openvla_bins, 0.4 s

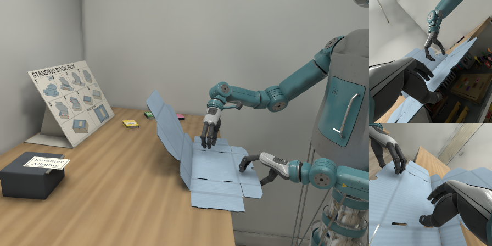R 99 78 1023, -6 99 13, -44 9 -90, 47, tips 15 16 124, 21 78 125, 4 77 126. L 217 173 897, -58 60 56, 61 77 -19, 47, tips 15 -16 124, 21 -77 125, 4 -77 125. Base. Camera 439, 8 -94 -32

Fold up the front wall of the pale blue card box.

118 141 112 165 87 145 125 128 128 128 128 128 128 128 128 128 128 128 128 128 128 128 124 128 128 128 128 128 128 128 128 128 128 128 128
